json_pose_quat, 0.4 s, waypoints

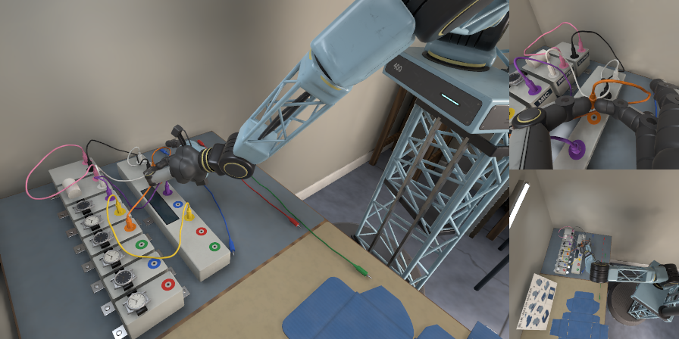R 842 -17 91, 74 -49 -46, -57 -82 -5, 3, tips 0 -16 159, 30 95 176, 0 11 161, -30 95 176. Base. Camera 756 662 612, -22 -76 -61, -97 21 9
{"arm": {"position": [0.842, -0.017, 0.091], "rotation": [0.138, 0.811, -0.269, 0.501], "gripper": 0.003, "thumb": [0.000, -0.016, 0.159], "index": [0.030, 0.095, 0.176], "middle": [0.000, 0.011, 0.161], "ring": [-0.030, 0.095, 0.176]}, "base": [0.000, 0.000, 0.000]}

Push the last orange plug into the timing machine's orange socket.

{"arm": {"position": [0.843, -0.018, 0.087], "rotation": [0.138, 0.812, -0.266, 0.500], "gripper": 0.000, "thumb": [0.000, -0.003, 0.151], "index": [0.030, 0.088, 0.179], "middle": [0.000, -0.009, 0.149], "ring": [-0.030, 0.088, 0.179]}}
